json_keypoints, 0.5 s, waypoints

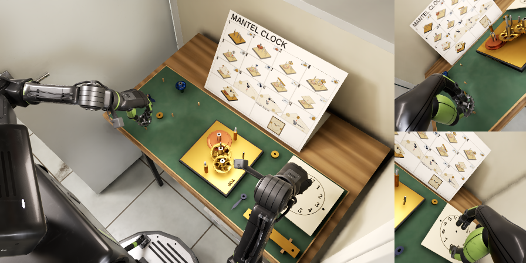R 497 -253 134, 0 -1 -100, 100 0 0, 42, tips 15 18 124, 24 75 125, 6 75 125, -10 40 66, -21 39 60. L 408 235 96, 1 1 -100, -98 20 0, 5, tips 16 -37 124, 24 -57 125, 6 -56 125, -10 -42 56, -22 -42 51. Base. Camera 153 -343 1007, 32 39 -87, 68 -73 -8
{"right": {"points": [497.3, -251.9, 253.8, 465.9, -253.1, 133.9, 527.9, -253.2, 133.7], "thumb": [15.2, 18.3, 124.1], "index": [23.7, 75.3, 125.2], "middle": [6.1, 75.4, 125.0], "ring": [-10.0, 40.1, 66.3], "little": [-21.5, 39.2, 59.5]}, "left": {"points": [407.4, 234.5, 216.3, 395.9, 237.6, 96.3, 420.1, 232.5, 96.4], "thumb": [15.5, -36.8, 123.5], "index": [23.7, -56.7, 125.1], "middle": [6.0, -56.5, 124.8], "ring": [-10.4, -42.3, 56.0], "little": [-22.0, -41.7, 51.1]}, "base": [0.0, 0.0, 0.000]}

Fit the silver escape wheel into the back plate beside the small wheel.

{"right": {"points": [498.0, -252.7, 253.2, 466.5, -253.8, 133.3, 528.7, -253.9, 133.2], "thumb": [15.4, 18.1, 124.1], "index": [23.7, 75.4, 125.2], "middle": [6.0, 75.5, 124.9], "ring": [-10.0, 40.2, 65.5], "little": [-21.0, 38.6, 58.9]}, "left": {"points": [455.8, 65.1, 264.6, 449.3, 71.7, 144.5, 464.0, 58.1, 144.7], "thumb": [16.3, -44.6, 120.8], "index": [22.6, -51.5, 123.3], "middle": [5.6, -52.5, 123.0], "ring": [-10.6, -42.5, 55.9], "little": [-21.3, -40.9, 51.7]}}
